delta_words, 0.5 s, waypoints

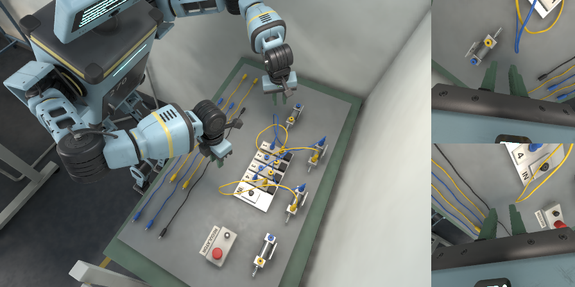R -8 783 407, 8 99 -11, 66 -14 -74, 23. L 227 789 660, 20 98 -1, -98 20 1, 23. Base. Camera 939, -1 86 52, 100 1 0

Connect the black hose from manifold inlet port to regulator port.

R left 83 down 3 near 92 tipnear 17 ccw 7 tipleft 19 L left 63 down 2 away 20 tipaway 26 cw 12 tipright 1 B501499499
